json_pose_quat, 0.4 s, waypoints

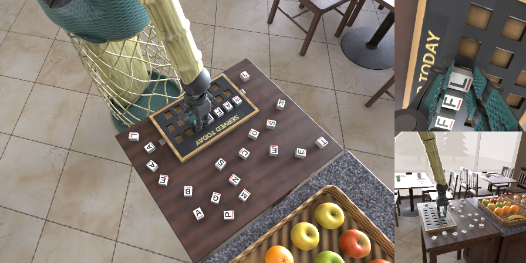R 636 -227 921, 0 0 -100, -95 32 -1, 29. Base. Camera 950 -596 1768, -31 35 -89, 80 60 -4
{"arm": {"position": [0.636, -0.227, 0.921], "rotation": [0.001, -0.585, 0.811, -0.003], "gripper": 0.029}, "base": [0.000, 0.000, 0.000]}

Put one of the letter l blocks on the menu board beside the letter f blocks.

{"arm": {"position": [0.636, -0.227, 0.910], "gripper": 0.041}}
